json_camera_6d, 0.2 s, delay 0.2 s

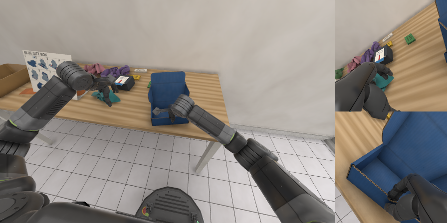R 26 46 640, 2 70 71, -19 -70 69, 0, tips 15 39 124, 22 52 125, 6 51 125, -10 43 56, -22 42 51. L -285 -74 583, 1 63 78, 2 78 -63, 84, tips 15 3 124, 24 -96 125, 6 -96 125, -10 -40 66, -22 -39 59. Base. Head 10 45. Camera 1357, -1 -67 -74
{"right": {"position": [0.026, 0.046, 0.640], "rotation": [-0.982, 0.146, -0.121, -0.189, -0.697, 0.691], "gripper": 0.000, "thumb": [0.015, 0.039, 0.124], "index": [0.022, 0.052, 0.125], "middle": [0.006, 0.051, 0.125], "ring": [-0.010, 0.043, 0.056], "little": [-0.022, 0.042, 0.051]}, "left": {"position": [-0.285, -0.074, 0.583], "rotation": [1.000, -0.016, 0.004, 0.015, 0.779, -0.627], "gripper": 0.084, "thumb": [0.015, 0.003, 0.124], "index": [0.024, -0.096, 0.125], "middle": [0.006, -0.096, 0.125], "ring": [-0.010, -0.040, 0.066], "little": [-0.022, -0.039, 0.059]}, "base": [0.000, 0.000, 0.000], "head": [0.168, 0.781]}

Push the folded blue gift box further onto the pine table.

{"right": {"position": [0.025, 0.046, 0.639], "rotation": [-0.982, 0.147, -0.121, -0.189, -0.698, 0.691], "gripper": 0.000, "thumb": [0.016, 0.066, 0.112], "index": [0.020, 0.038, 0.119], "middle": [0.005, 0.038, 0.117], "ring": [-0.010, 0.043, 0.056], "little": [-0.021, 0.041, 0.051]}, "left": {"position": [-0.286, -0.074, 0.583], "rotation": [1.000, -0.016, 0.004, 0.015, 0.779, -0.626], "gripper": 0.084, "thumb": [0.015, 0.003, 0.124], "index": [0.024, -0.097, 0.125], "middle": [0.006, -0.096, 0.125], "ring": [-0.010, -0.040, 0.066], "little": [-0.021, -0.039, 0.059]}, "base": [0.031, 0.047, -0.098], "head": [0.165, 0.780]}
